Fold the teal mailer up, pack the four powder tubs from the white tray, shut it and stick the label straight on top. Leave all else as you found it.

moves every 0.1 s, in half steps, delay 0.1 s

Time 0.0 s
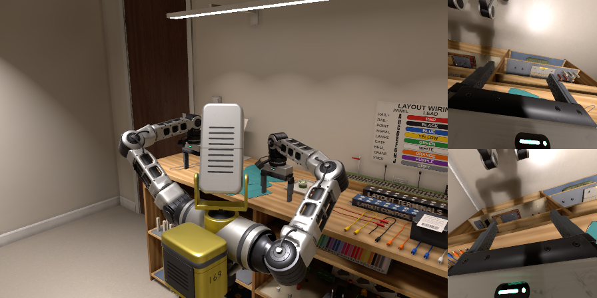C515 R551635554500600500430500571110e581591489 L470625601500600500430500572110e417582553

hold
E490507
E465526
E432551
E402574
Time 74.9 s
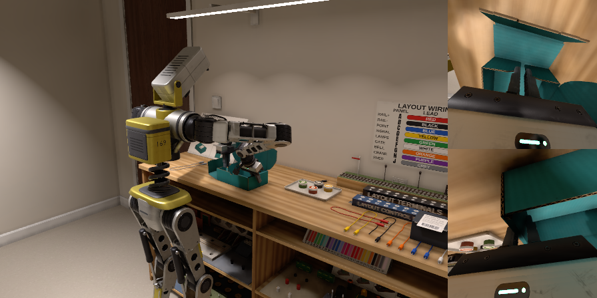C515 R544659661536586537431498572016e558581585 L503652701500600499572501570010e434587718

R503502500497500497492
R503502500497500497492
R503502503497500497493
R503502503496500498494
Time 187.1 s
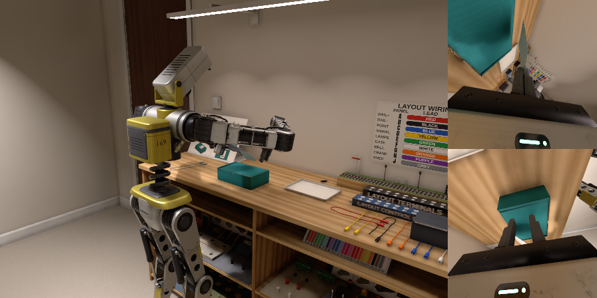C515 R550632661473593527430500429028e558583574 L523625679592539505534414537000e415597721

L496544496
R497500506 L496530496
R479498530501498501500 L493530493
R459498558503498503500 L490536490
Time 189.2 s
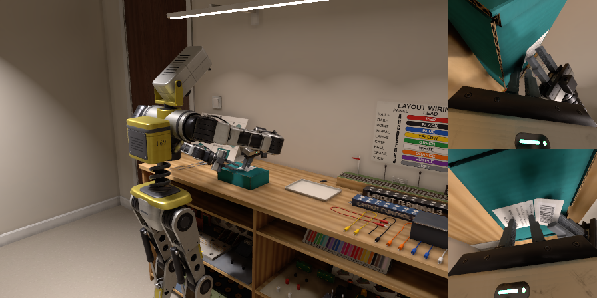C515 R529648686470591530432501427027e552593598 L518644675592538505534413536012e410611715

L449478500
R499512499 L436472504500500500512
R497500497 L439468524
R494486491 L449466545500500500513
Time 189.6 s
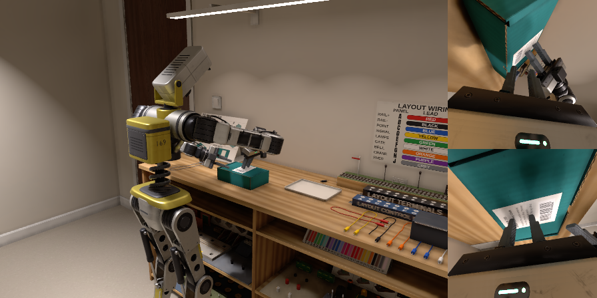C515 R528648686470591529432501427028e552593598 L505639677592538505534413537024e399605718

R476484473 L455464554
R461488457e513492465 L453464555500502500513
R468506465e509498475 L453466555
R486516486 L457468554
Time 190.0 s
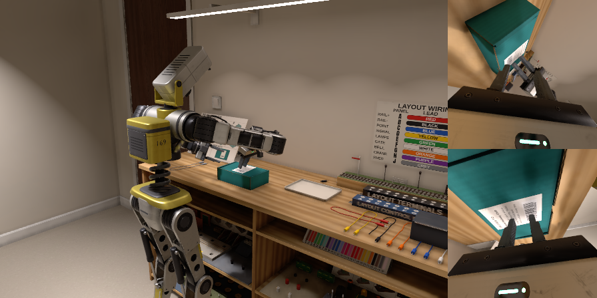C515 R523646679470591529432501427028e554592593 L495631689592538504534413536050e382593719

R497522497 L474480534
R500516500
R500512500
R500508500 L501502501
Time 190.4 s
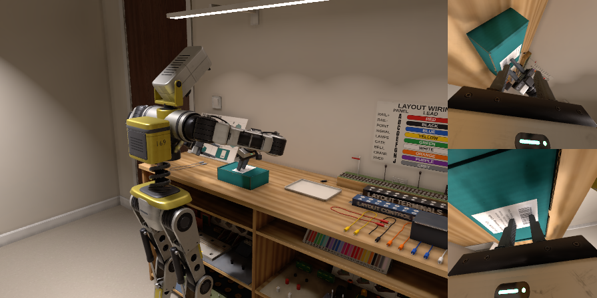C515 R522648679470591529432501427028e553593593 L492628693592538504534413536050e377589718

R500490500 L500502503
R503470497499500501506
R526460483
R550466462500500500505
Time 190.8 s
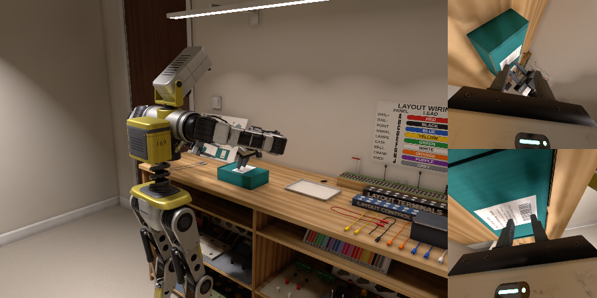C515 R524643678469591529432500427034e554591591 L492628693592538504534413536050e377589718

R561470454
R561470454500500500505
R560470455e510478453
R560472455500500500506e509474455
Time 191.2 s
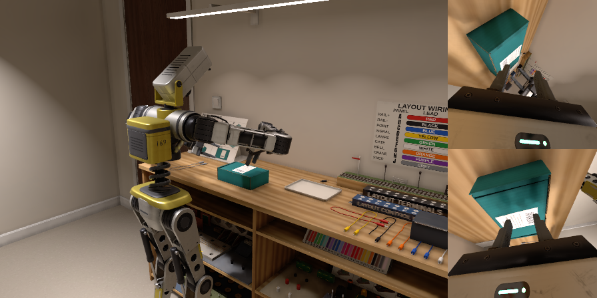C515 R537637668469591529432500427044e557587579 L492628693592538504534413536050e377589718

R561472454e506478458
R557474458e503484460
R535484473e501492479
Re500500494
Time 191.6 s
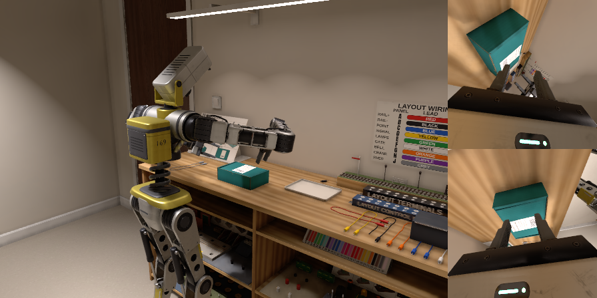C515 R548632659469591529431501427050e558584571 L492628693592538504534413536050e377589718

hold
hold
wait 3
R500502500
hold
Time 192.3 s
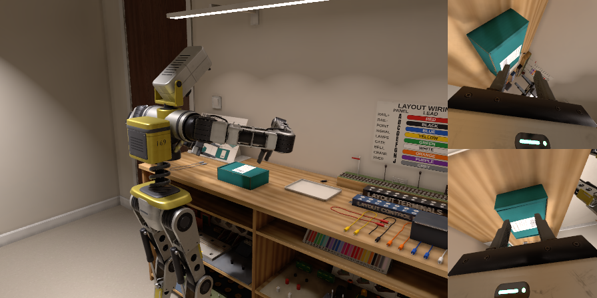C515 R548632659470591529431500427050e558584571 L492629693592538504534413536050e377589718

hold
hold
R486510540500500500485
R471520579500500500469
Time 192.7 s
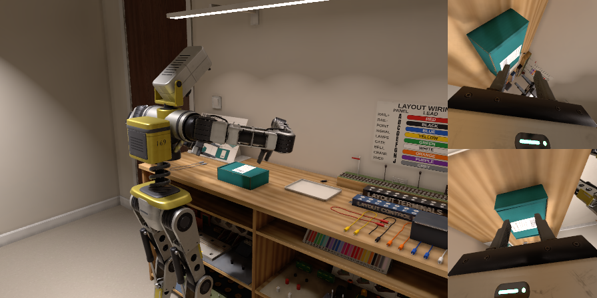C515 R547632662470591529431501427050e558585574 L492628693592538504534413536050e377589718

R463526596
R466530590500502500460
R467546578500502500460
R473560564500502500460
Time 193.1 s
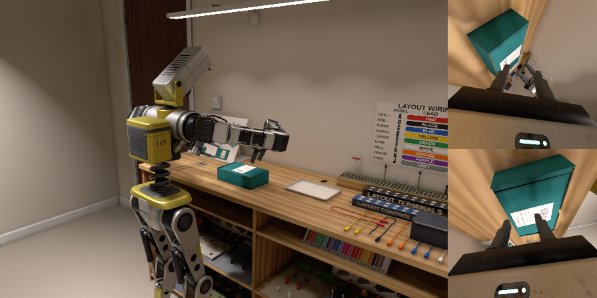C515 R540640681469591529431500427020e554589593 L492628693592538504534413536050e377589718

R483552537500500500489e483520534
R494534511e493510510
R500520500e499504499
R501516499
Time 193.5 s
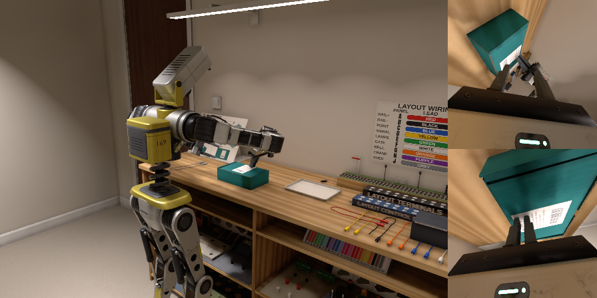C515 R537648686469591529431500427008e552592598 L492628693592538504534413536050e377589718

R500514500
hold
hold
R510476479499500499509
R520440455499500499526
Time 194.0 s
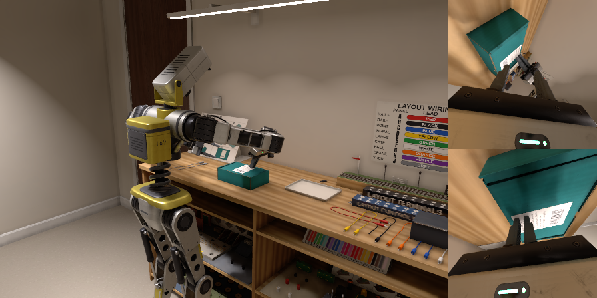C515 R537648686469591529431500427009e553591597 L492628693592538504534413536050e377589718

R533428431
R537446410500500503516
R541458403
R540466407500500500500e510476411
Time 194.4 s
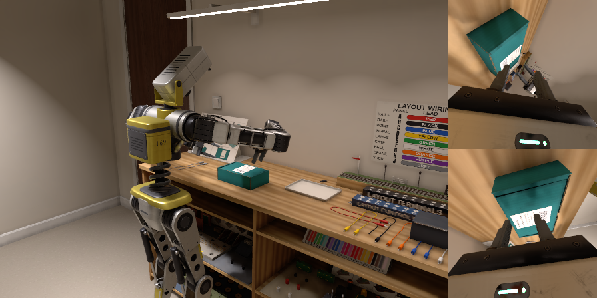C515 R545635670470591529431500428050e557586579 L492628693592538504534413536050e377589718

R524478442
R509492480
R500500500
hold
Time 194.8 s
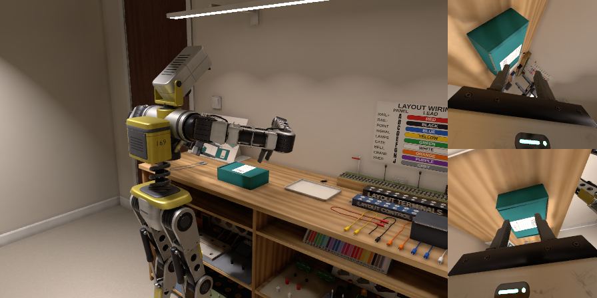C515 R549631660470591529431501428050e558584572 L492629693592538504534413536050e377589718

R500500500
hold
hold
hold
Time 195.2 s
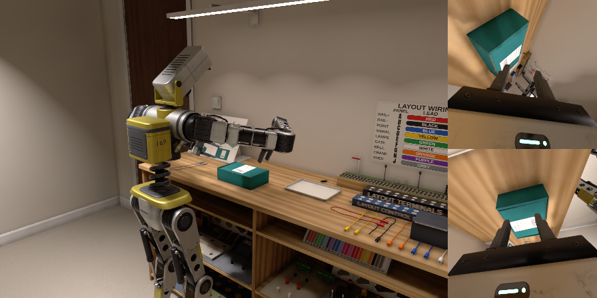C515 R549631660470591529431500428050e558584572 L492629693592538504534413536050e377589718

hold
hold
hold
hold
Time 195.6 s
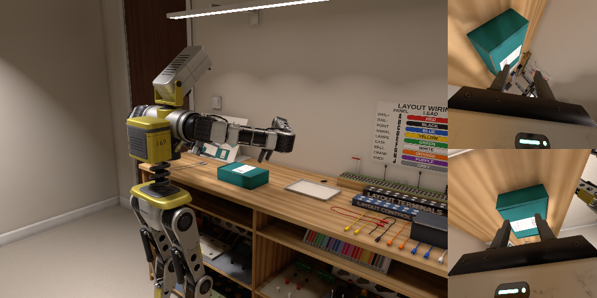C515 R549631660470591529431500428050e558584572 L492628693592538504534413536050e377589718

done
